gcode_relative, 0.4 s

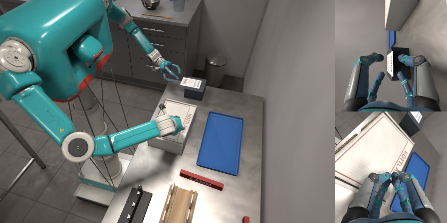R 508 -51 141, 8 66 -74, 99 -14 -2, 6, tips 0 -10 123, 9 0 123, 0 10 123, -10 0 123. L 397 356 90, 80 -57 -18, -54 -57 -62, 47, tips 0 30 124, 30 0 124, 0 -31 123, -30 0 124. Base. Camera 641 -674 915, -19 66 -73, 96 27 0

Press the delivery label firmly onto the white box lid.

T1 G91 G1 X0.0 Y0.0 Z0.0 A0.0 B0.0 C0.0 S5.3
T2 G91 G1 X35.7 Y-8.2 Z-8.4 A0.0 B0.0 C-1.8 S31.1
T2 M100 (thumb) 0.0 -10.3 0.1
T2 M100 (index) -9.6 0.0 0.1
T2 M100 (middle) 0.0 7.6 0.1
T2 M100 (ring) 9.6 0.0 0.1
